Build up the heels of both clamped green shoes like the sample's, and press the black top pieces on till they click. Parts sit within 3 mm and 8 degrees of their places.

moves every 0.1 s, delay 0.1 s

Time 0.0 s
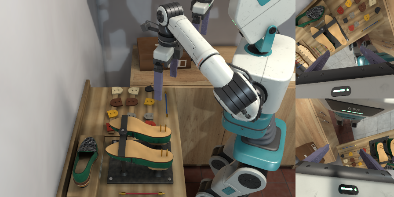C541 R552657525500600500458500409128e605603576 L516662455500600500541500591128e553617394

hold
B500500503
B499500510
B499500520
B499500530
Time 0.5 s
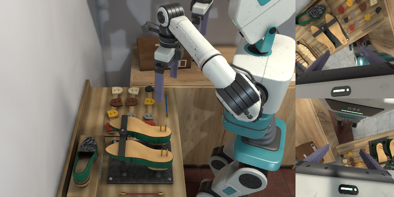C541 R552657523500600500460500408128e604603576 L517662453500600500540500592128e555617393

L500500499 B498500539
B497500547
R500500499 L501500499 B497500555
B497500562
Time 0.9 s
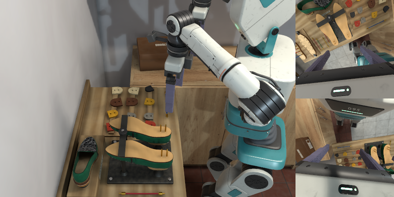C541 R549657514500600500473500404128e595603573 L523662439500600500527500596128e567617386

B496500568
B496500572
B496499575
B496499577
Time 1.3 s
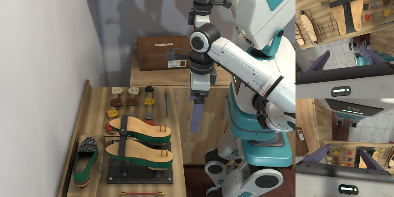C541 R547657499500600500491500400128e580603565 L536662421500600500509500600128e592617376

R500500500 L500500500 B495500578
B495500577
L501500499 B496500575
B496500572
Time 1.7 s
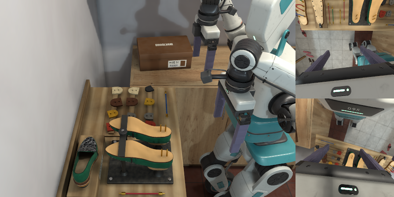C541 R549657478500600500518500402128e565603553 L560662401500600500482500598128e622617372

B496500568
B497499563
B497499556
B497500548
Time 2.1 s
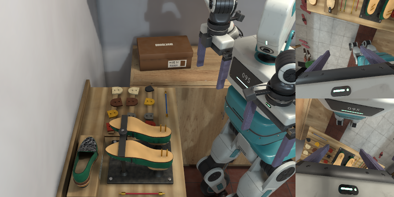C541 R555657464500600500538500408128e554603539 L581662390500600500462500592128e649617375

L499500501 B498500540
B499500531
R499500501 B499500521
B499500511
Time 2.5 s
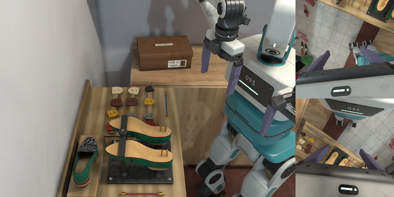C541 R559657456500600500548500412128e550603530 L593662386500600500452500587128e664617379

L499500500
hold
hold
hold
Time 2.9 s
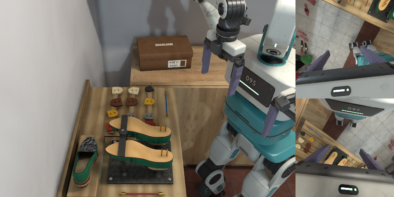C541 R559657456500600500549500413128e549603529 L594662385500600500451500587128e666617380

hold
R496502503500501500500
R490506507500505500496
R479513515500518500500
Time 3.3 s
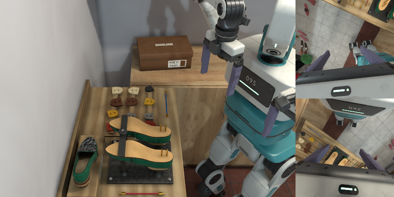C541 R558658457500600500548500412128e549604529 L594662385500600500451500587128e666617380

R470520522500532500491e496502526
R467523524500540500500e491506528
R467523524500545500488e485510526
R467523523500547500500e482514524
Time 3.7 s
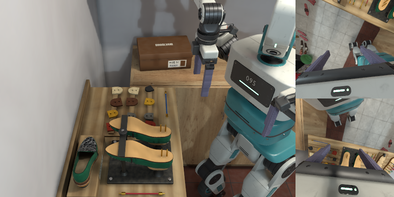C541 R545667466500600500499500400114e545605539 L594662385500600500451500587128e666617380

R469522522500548500495e486513522
R471521521500548501500e487514520
R472520521501549501495e485516519
R472520520500550500500e485518518
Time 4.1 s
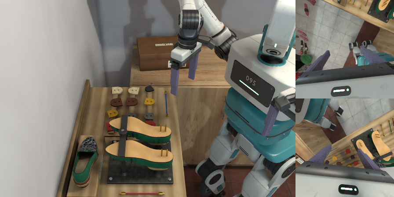C541 R532677476500600500431500427104e538612550 L594662385500600500451500587128e666617380

R472520519500550500495e490515517
R473519519500549500500e491515516
R474519519500549500496e489518516
R474519519500550500500e491517515
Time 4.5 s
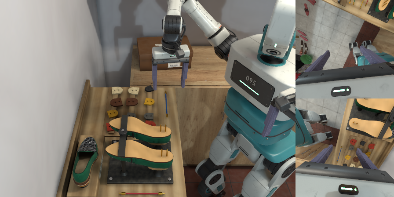C541 R519686484500600500400500495095e533619558 L594662385500600500451500587128e666617380

R473518519500550500495e493516514
R473517519500550501500e492518513
R474517519501550501495e493517512
R473518519500550500500e493518511
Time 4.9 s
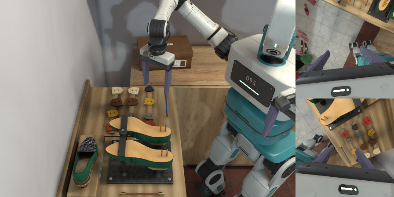C541 R507694493500600500426500567085e529627564 L594662385500600500451500587128e666617380

R472518519500550500495e494518511
R472518520500549500500e494518510
R472518520501549501495e495517509
R471519520501549501500e495519509
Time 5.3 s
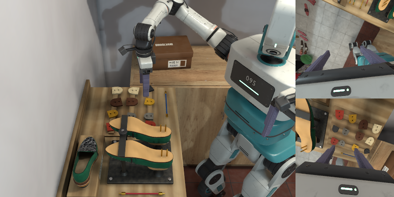C541 R496701500501600500484500599080e526635570 L594662385500600500451500587128e666617380

R471520521500549500495e495518508
R470521522500548500500e496518508
R469522522500547501496e496516505
R468523523500546501500e496514503
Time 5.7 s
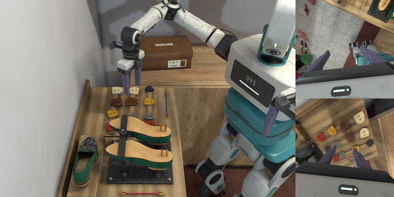C541 R481711511501600500563500577066e524644573 L594662385500600500451500587128e666617380

R467523523500543501500e494517501
R470523521500535500500
R474522519500526500500
R481518514501514501500
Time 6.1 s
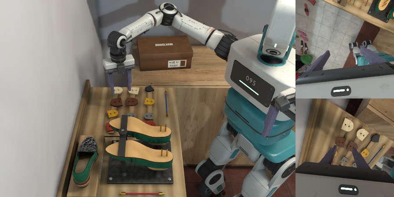C541 R468722521501600500596499528066e521651574 L594662385500600500451500587128e666617380

R487514509501504501497
R493508504
R497504502
hold
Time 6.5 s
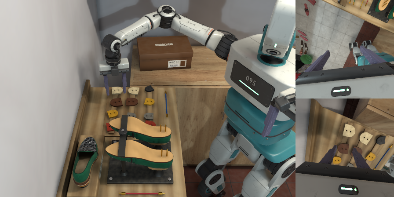C541 R463727524500600500598500520066e520653572 L594662385500600500451500587128e666617380

hold
hold
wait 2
R500503496
R499507491500499500500
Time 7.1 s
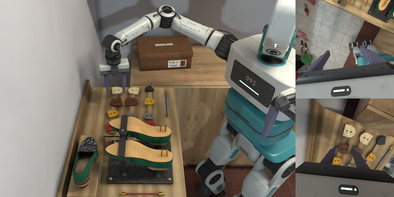C541 R462727524500600500598500521063e520653572 L594662385500600500451500587128e666617380

R499515490500498500500
R499521491500498500500
R499521494
R499517497499499500482
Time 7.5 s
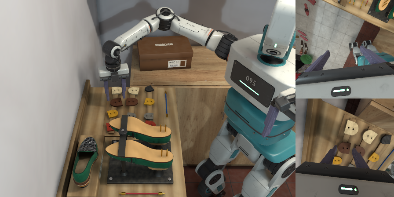C541 R462734521500600501597500523063e518655569 L594662385500600500451500587128e666617380

R500511499
R500505501500500500500
hold
hold
